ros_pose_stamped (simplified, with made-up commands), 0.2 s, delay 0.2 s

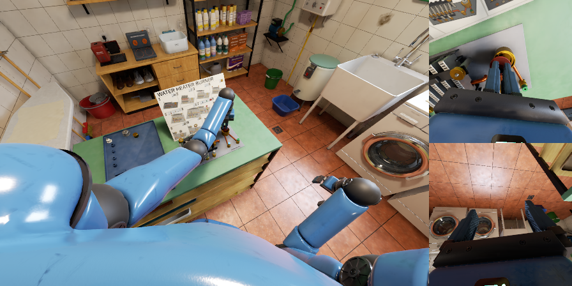R 390 -410 996, 37 -23 -90, 53 85 0, 94. L 678 88 950, 3 0 -100, 20 -98 1, 10. Base. Camera 101 16 1607, 55 13 -82, 23 -97 0
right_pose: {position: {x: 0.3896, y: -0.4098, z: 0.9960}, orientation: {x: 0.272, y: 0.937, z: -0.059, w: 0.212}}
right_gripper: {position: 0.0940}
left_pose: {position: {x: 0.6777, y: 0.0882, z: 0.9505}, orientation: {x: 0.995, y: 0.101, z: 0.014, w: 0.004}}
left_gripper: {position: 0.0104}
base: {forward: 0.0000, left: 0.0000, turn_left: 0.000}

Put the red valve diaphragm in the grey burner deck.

right_pose: {position: {x: 0.3894, y: -0.4096, z: 0.9961}, orientation: {x: 0.272, y: 0.937, z: -0.059, w: 0.212}}
left_pose: {position: {x: 0.6832, y: 0.0801, z: 0.9421}, orientation: {x: 0.995, y: 0.097, z: 0.001, w: 0.001}}
left_gripper: {position: 0.0000}
base: {forward: 0.0001, left: 0.0000, turn_left: 0.000}
